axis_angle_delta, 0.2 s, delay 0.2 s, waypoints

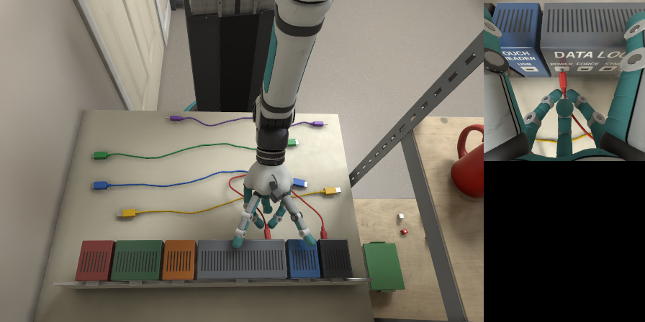R 611 -47 58, 69 -13 -72, -68 -47 -56, 89, tips 0 -125 123, 111 -36 129, 7 9 147, 13 -17 93, -12 -4 147. Base. Camera 768 -174 756, -41 13 -90, 19 98 6

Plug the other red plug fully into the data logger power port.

position: 0.0 0.0 0.0; rotation: 0.10 -0.02 -1.00 0.5; gripper: 8.3; thumb: 0.0 0.0 0.0; index: -0.1 0.1 0.2; middle: -0.8 -1.2 -0.7; ring: 0.0 0.0 0.0; little: 1.4 0.4 -0.7
base: 0.1 0.0 0.0
